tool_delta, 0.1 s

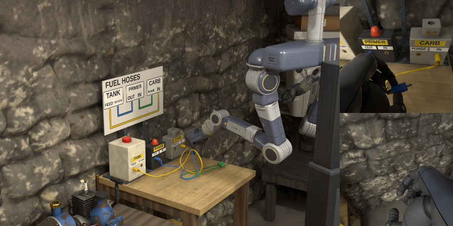R 568 645 2409, -59 79 -17, -27 0 96, 13, tips 18 27 106, 18 67 108, 6 44 74, -10 40 66, -21 39 59. L 123 787 2169, 8 88 47, 99 0 -16, 2, tips 18 -34 106, 18 -57 107, 7 -44 63, -10 -42 56, -22 -42 51. Base. Camera 907, 0 28 96, 100 0 0

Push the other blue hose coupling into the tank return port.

R500500500500500500501i500500500m500500499r500500500l500500500 L466467478512506480498t501489494i502511494m500500500r500500501l500500501 B500500500
